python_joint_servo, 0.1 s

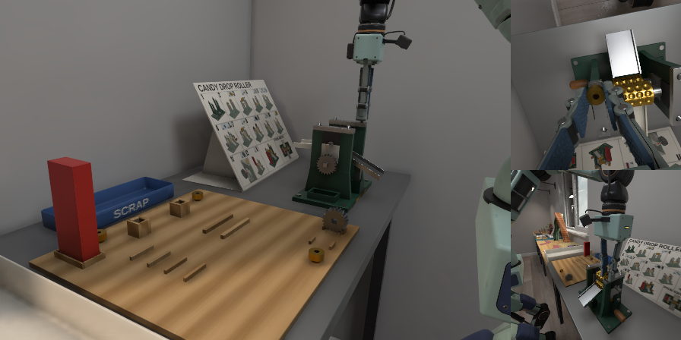R joints 14 36 -52 89 29 70 104, 366 -395 208, -1 1 -100, -9 100 1, 23. Torso joints 327. Base. Camera 150 548 312, 47 -84 -28, -87 -49 3
arm.servo_j([0.245, 0.622, -0.908, 1.558, 0.504, 1.223, 1.808])
arm.gripper.move(0.023)
torso.move(0.327)
base.move(0.000, 0.000, 0.000)

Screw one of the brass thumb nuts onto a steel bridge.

arm.servo_j([0.182, 0.674, -1.025, 1.554, 0.588, 1.257, 2.205])
arm.gripper.move(0.013)
torso.move(0.326)
